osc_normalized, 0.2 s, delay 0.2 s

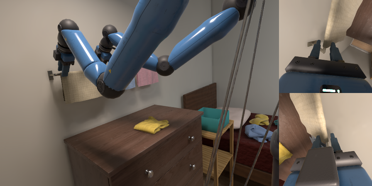R 721 56 562, 67 0 -74, 74 0 67, 34. L 721 258 563, 67 0 -74, -74 0 -67, 33. Base. Camera -98 546 558, 70 -69 -18, -71 -70 -10

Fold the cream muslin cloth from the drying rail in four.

[0.015, 0.004, -0.019, -0.002, -0.015, 0.000, 0.40, 0.017, 0.004, -0.022, -0.001, -0.017, 0.000, 0.35, 0.000, 0.000, 0.000]
